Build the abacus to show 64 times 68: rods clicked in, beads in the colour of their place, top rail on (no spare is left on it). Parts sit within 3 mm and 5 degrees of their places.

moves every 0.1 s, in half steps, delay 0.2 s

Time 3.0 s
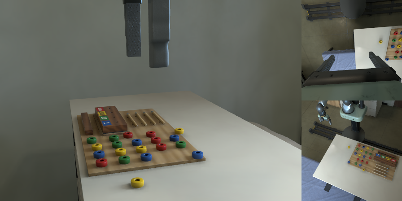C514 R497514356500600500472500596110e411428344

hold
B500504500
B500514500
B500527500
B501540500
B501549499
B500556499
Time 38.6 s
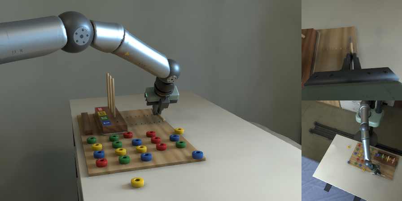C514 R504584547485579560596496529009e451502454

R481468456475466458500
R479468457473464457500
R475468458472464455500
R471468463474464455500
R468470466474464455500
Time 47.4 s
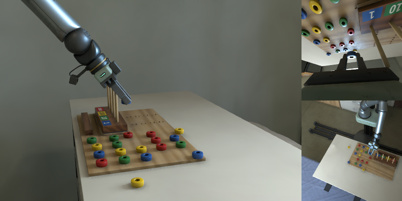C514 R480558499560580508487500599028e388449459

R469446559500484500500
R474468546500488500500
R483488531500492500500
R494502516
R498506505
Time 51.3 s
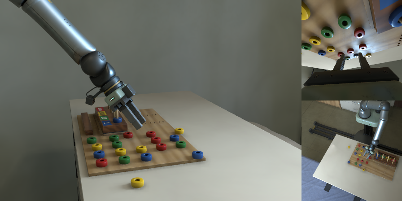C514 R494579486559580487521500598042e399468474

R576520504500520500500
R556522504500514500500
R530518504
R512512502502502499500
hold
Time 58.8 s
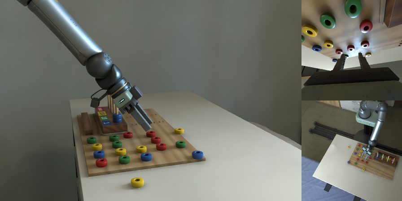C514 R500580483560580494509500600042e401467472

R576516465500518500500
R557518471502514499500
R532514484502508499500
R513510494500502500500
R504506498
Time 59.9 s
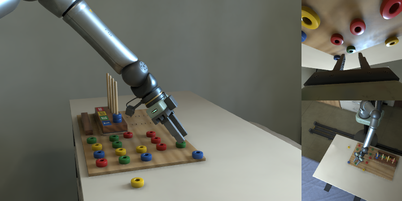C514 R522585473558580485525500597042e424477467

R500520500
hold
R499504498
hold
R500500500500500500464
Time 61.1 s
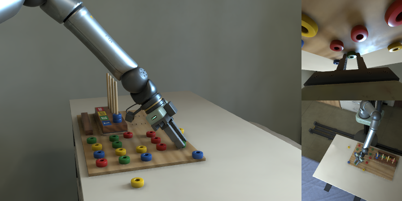C514 R522590473558580485525500597029e424479469

R478460520500494500500
R462450538500490500500
R448446555500486500500
R438448564500484500500
R434448570498482501500
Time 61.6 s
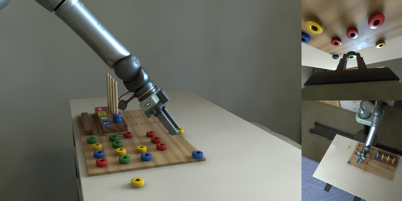C514 R515580480559580488520500598029e418472468

R434448570498482501500
R434448570500482500500
R437448571500482500500
R437448571500480500500
R434448570500480500500
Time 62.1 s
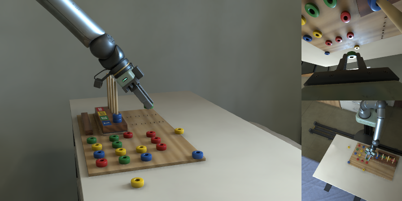C514 R497565499560580499502500600029e402461466

R432448571500482500500
R434450570500482500500
R434454565500480500500
R435458561500482500500e481476480
R448474546500486500500e488486488
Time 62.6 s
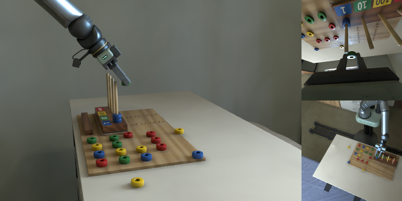C514 R478551519560580510483500599029e391452462

R468490531501490502500e489496496
R483500516e494500501
R495504504e499502503
R500506500e501502502
hold
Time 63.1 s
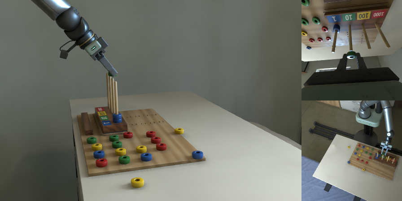C514 R468546528558580516474500597029e387449459

hold
R500502500
R500504500
R499512498
R499524498
R500546500
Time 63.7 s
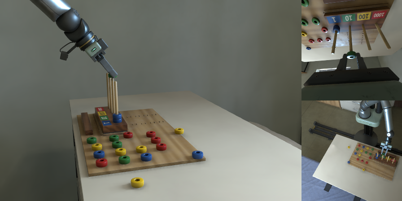C514 R468548527558580516474500597029e387450460

R500570500
R500590500
R500600500
R500596500
R500584500
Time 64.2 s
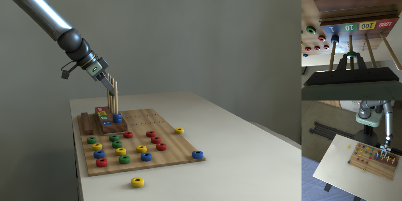C514 R468565528558580516474500597029e386458468

R499558498
R499530498500500500514
R500512500
hold
hold
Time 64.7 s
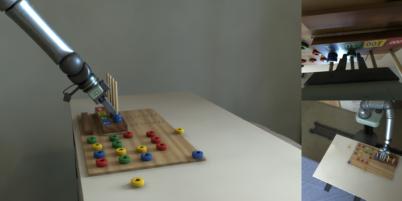C514 R468582527558580516474500597043e385471478

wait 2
R486494493
R473486483500502500500
R466478462500510500500
R468478435500518500500
R482482412500526500500
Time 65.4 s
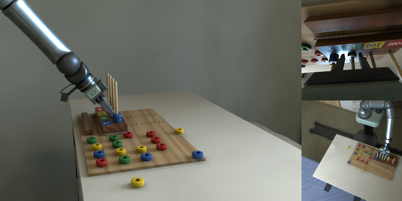C514 R465581526558580515475500597043e382469477

R500492400499532498500
R524506400499534498500
R540520406498532501500
R547530423498528501500
R539532444500522500500
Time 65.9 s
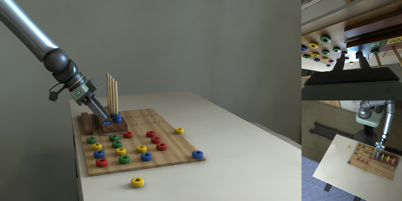C514 R463578502561580501499499600043e373464474

R523526468500514500500
R512516486
R502508499
R500502500
hold
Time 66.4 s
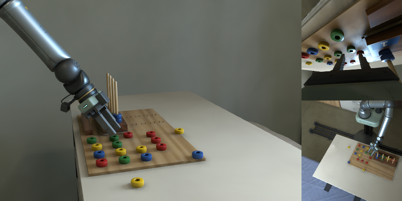C514 R472585489559580490517500599043e380470478

hold
R500508500500500500496
R500518500500500500493
R500522500
R500518500
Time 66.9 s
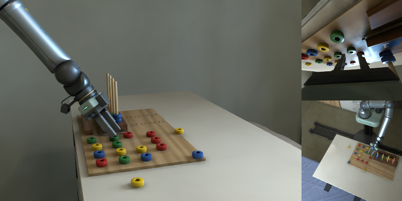C514 R472586489559580490517500599036e380470478

R500510500
hold
hold
R500500500500500500464
hold
hold
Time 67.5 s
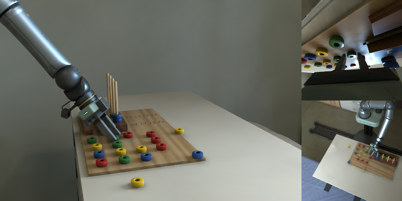C514 R472589489559580490517500599036e380474480

hold
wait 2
R499488503
R498474505
R493452518500494500500e500458474
R488434533500488500500
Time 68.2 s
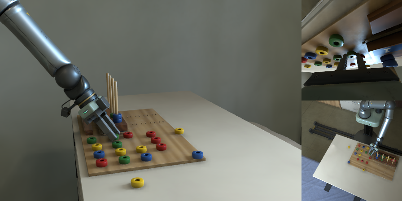C514 R471587489559580490517500599028e380471479

R480426550500484500500
R474424561500480500500
R472422567500478500500
R477424567500476500500
R487428571500476500500
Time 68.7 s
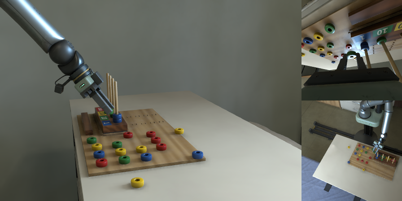C514 R466566503560580500500500600028e377456467

R499430572500478500500
R511434571500478500500
R520444567500480500500
R520464552500484500500
R515484535500490500500
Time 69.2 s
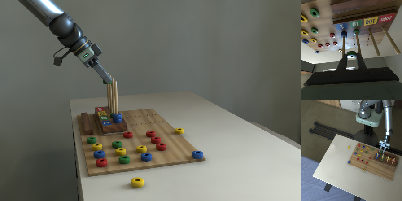C514 R466548523559580513479500598028e383449460

R509498516
R504506505502498499500
hold
hold
hold
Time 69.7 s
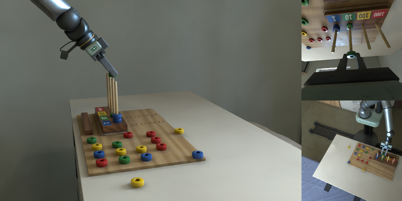C514 R468546528558580516474500596028e386450460

R499502498
R497504499
R497510499
R500520500
R500540500
R499562498
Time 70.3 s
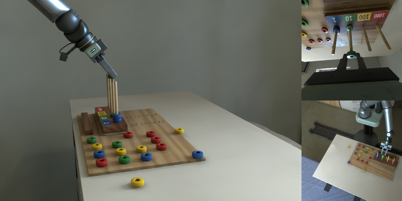C514 R468548527558580516474500596028e385450461

R500582500
R500594500
R500590500
R500576500
R500550500
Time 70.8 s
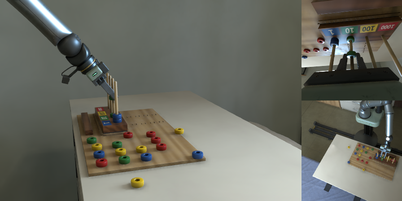C514 R468569527558580516474500597028e384460471

R500526500500500500514
hold
R499502498
hold
R500500500
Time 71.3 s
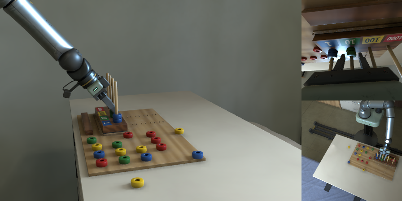C514 R468578527558580516474500597042e384468477

hold
hold
R489496494
R476490484500502500500
R468486461500510500500
R470490435500518500500
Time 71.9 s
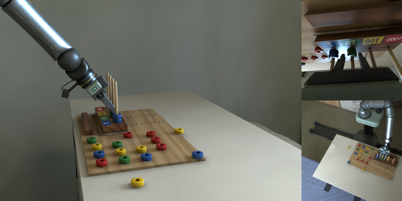C514 R466578526558580516474500597042e383468476

R485498410500528500500
R505506395500536500500
R519510394500542500500
R528512392498546501500
R537516395498550501500e533508505
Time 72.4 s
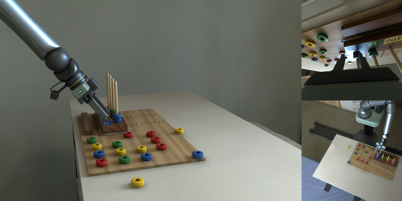C514 R463577501560580499503499600042e373464474

R542520401500552500500
R539524418500546500500
R534524437498538501500
R522522464498524501500
R510516487500510500500
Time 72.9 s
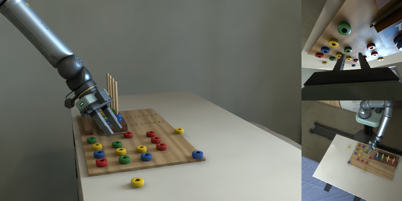C514 R474583477553580473546500589042e383469477

hold
R502502499
R500500500
hold
R500500500500500500497
R500508500
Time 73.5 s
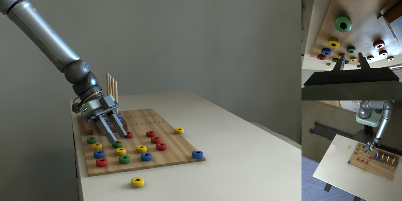C514 R475585475552580470550500587042e385471478

R498518501500500500497
R498520501
R499518498
R500512500
hold
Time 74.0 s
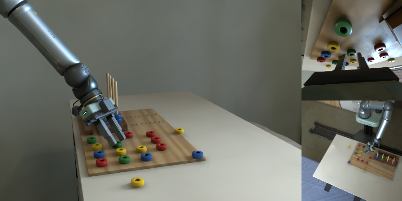C514 R475588475552580470550500587036e386473479

R500500500
R500500500500500500464
hold
hold
hold
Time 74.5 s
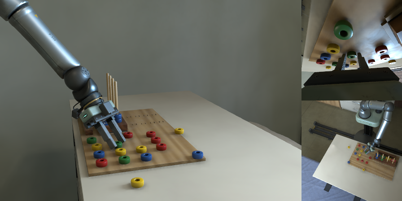C514 R475590475552580470550500587028e386475480

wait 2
R501488502
R499476507500496500500
R491460524500488500500
R484448544500478500500
R477442562500468500500
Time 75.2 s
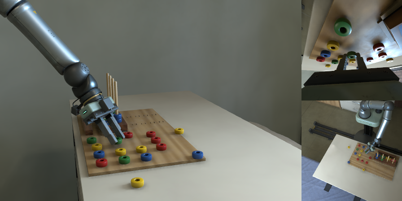C514 R474584477553580473546500589028e384470478

R473442573500462500500
R471440578499462498500
R471436580499464498500
R475436578500464500500
R481436578501466502500
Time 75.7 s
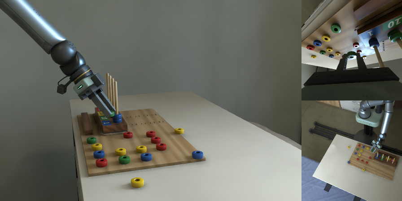C514 R467568497560580492514500599028e375458469

R491434580500468500500
R498436581500470500500
R510442578500472500500
R521450569502476499500
R520470552502482499500
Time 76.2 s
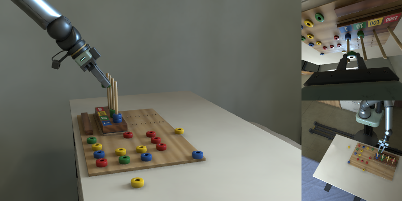C514 R465550519559580510483501599028e379450461

R514488533500490500500
R509500516500496500500
R504506505
hold
hold
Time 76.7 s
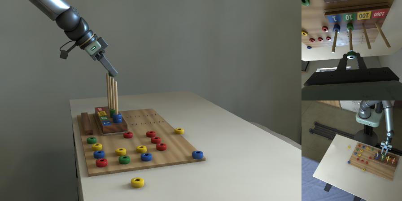C514 R468546528558580515474500597028e384451461

hold
R497502499
R497504499
R497508499
R499514498
R500530500
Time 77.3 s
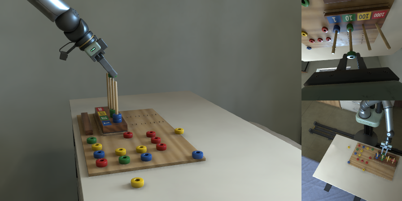C514 R468547528558580515474500597028e383451461

R500550500
R500572500
R500586500
R500586500500498500500
R498572501
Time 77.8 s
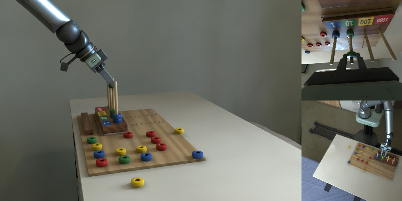C514 R468558527558580515474500597028e383457467

R497548499
R500526500500500500514
R500510500
hold
hold
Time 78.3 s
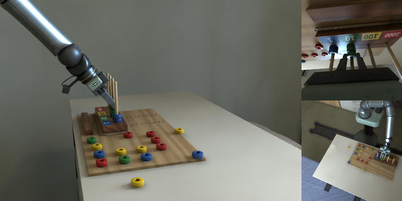C514 R468575527558580516474500596040e382467476

hold
hold
R487494495501502502500
R473490483501506502500
R463490459500516500500
R461498434499530498500
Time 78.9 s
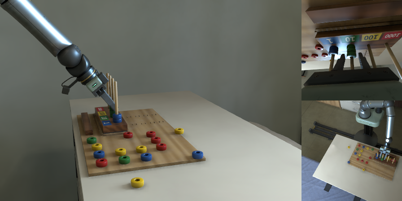C514 R466574527558580515475500597042e380465475

R468508411500546500500e447500499
R477520397500556500500e465508504
R486528391500560500500
R486532393498560501500
R488534407498552501500
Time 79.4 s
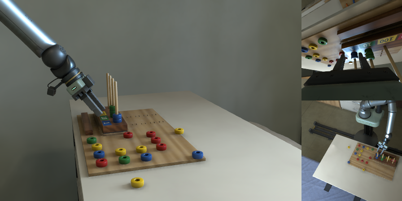C514 R458576507560580496508499600042e369465474

R491532430499540498500
R494524457498524501500
R497516482498512501500
R500508496500504500500
hold
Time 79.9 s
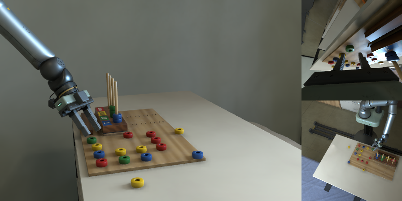C514 R455584485553580471548500588042e368470478

R500500500
hold
hold
hold
R500508500500500500497
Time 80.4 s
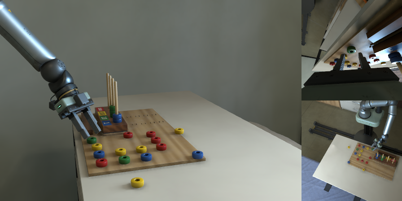C514 R455585485552580470550500587042e368471478

R500518500500500500493
R500522500
R500520500
hold
R500504500
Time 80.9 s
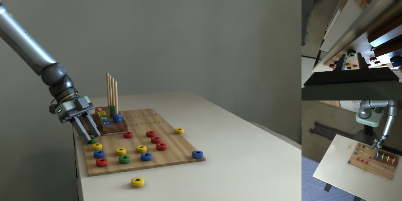C514 R455589484552580470550500587035e368474480

R500500500500500500465
R500500500
hold
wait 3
R501488502500498500500
R501474508500496500500
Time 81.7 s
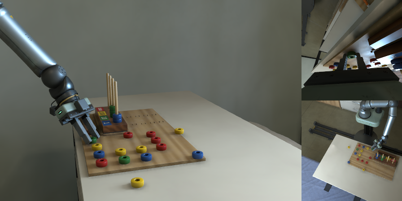C514 R455590485552580470550500587028e368475481

R506454524500488500500
R514438542500476500500
R519428559500466500500
R521426569500460500500
R523424573500458500500
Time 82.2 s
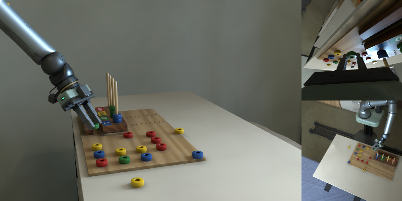C514 R457576494557580480533500594028e368465474

R523424573500460500500
R522424576500460500500
R522428576500460500500
R525432574502462499500
R526440571502466499500
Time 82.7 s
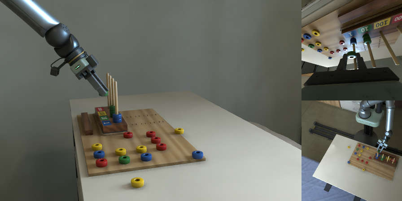C514 R463555514560580503495501600028e375453464

R520462557500474500500
R514484538500484500500
R506498519502492499500
R501504506
R500506500
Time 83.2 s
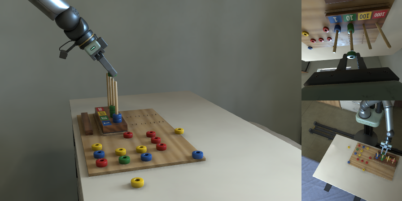C514 R468546528558580516474500597028e383451461

hold
R500500500
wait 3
R499502498
R499504498
R498514501
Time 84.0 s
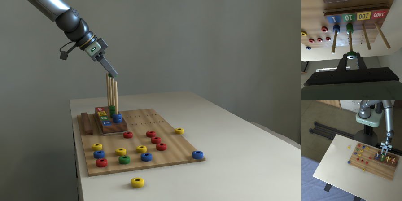C514 R468547528558580516474500597028e383451462

R498526501
R500550500
R499574498
R500586500
R500582500
